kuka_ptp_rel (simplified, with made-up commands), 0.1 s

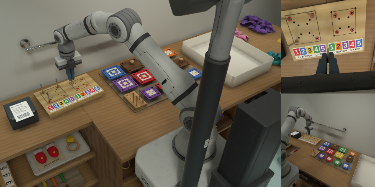R joints -19 51 70 0 60 19, 693 218 144, 0 0 -100, 0 -100 0, 5. Torso joints 490. Base. Camera -419 578 994, 63 -43 -64, -55 -83 2

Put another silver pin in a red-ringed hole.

PTP_REL {A1 -0.75, A2 2.62, A3 -3.68, A4 0.00, A5 1.05, A6 0.75}
GRIP(0.0)
